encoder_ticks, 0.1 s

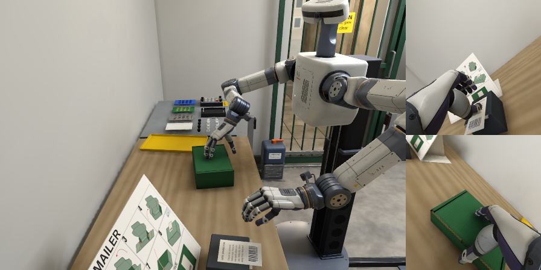R joints 68 22 -86 111 36 -77 79, 487 53 942, -5 13 -99, 97 26 -1, 96, tips 15 -12 123, 21 105 124, 5 114 124, -13 107 121, -28 103 103. L joints 18 105 -64 110 99 34 -11, 478 521 994, 64 1 -77, -77 11 -63, 34, tips 15 -23 124, 21 -71 125, 4 -71 125, -13 -72 122, -27 -74 110. Torso joints 742. Base. Camera 660 1113 1528, -8 -91 -42, -99 10 -3
2820,2297,1071,3315,2457,1176,2943,96,15,-12,123,21,105,124,5,114,124,-13,107,121,-28,103,103,2253,3245,1321,3294,3177,2432,1923,34,15,-23,124,21,-71,125,4,-71,125,-13,-72,122,-27,-74,110,742,0,0,2048

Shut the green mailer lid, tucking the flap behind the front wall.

2826,2295,1078,3311,2485,1169,2934,96,15,-12,123,21,105,124,4,103,126,-13,106,122,-28,104,103,2236,3253,1227,3271,3173,2615,1874,34,15,-22,124,21,-71,125,4,-71,125,-13,-72,122,-27,-74,110,742,0,0,2048
